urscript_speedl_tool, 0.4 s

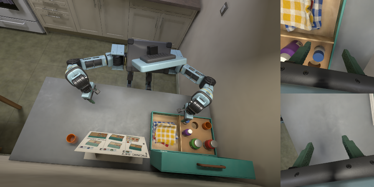R -203 927 395, 24 97 -3, -14 1 -99, 72. L 462 966 297, 0 100 1, 15 -1 99, 79. Base. Camera 1111, 12 90 43, 99 -13 0

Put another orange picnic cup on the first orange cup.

speedl(in_tool([0.000, 0.000, 0.000, 0.00, 0.00, 0.00]), a=5) # right
rq_move(88) # right
speedl(in_tool([0.168, -0.010, 0.004, 0.00, -0.01, -0.09]), a=5) # left
rq_move(64) # left
set_base([0.000, 0.000, 0.000])
